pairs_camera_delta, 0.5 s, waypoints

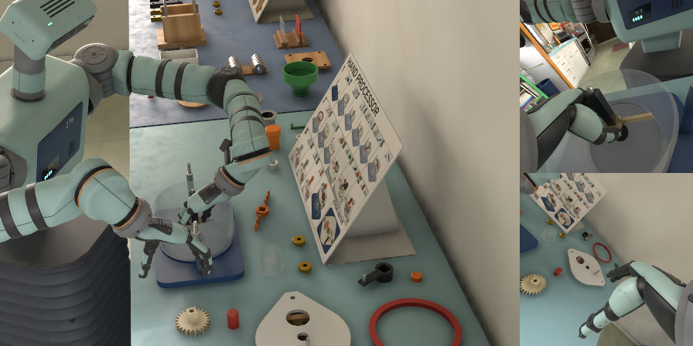R -136 154 1334, 4 84 55, 99 -10 8, 81, tips 13 -10 103, 18 89 104, 3 89 105. L -131 100 1716, -17 63 76, 81 -35 47, 22, tips 13 -21 105, 20 -57 105, 6 -55 105. Base. Camera 1082, -4 -84 -55

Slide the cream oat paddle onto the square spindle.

R: position x=+0 y=+0 z=+0 thumb thumb_x=+0 thumb_y=+0 thumb_z=+0 | L: position x=+1 y=+17 z=+12 rotation rx=+0.0 ry=-0.1 rz=-0.1 grip=-15 thumb thumb_x=+0 thumb_y=-6 thumb_z=-2 index index_x=-1 index_y=+3 index_z=-1 middle middle_x=+0 middle_y=+2 middle_z=+0 | base forward=+0 left=+0 turn_left=+0.0
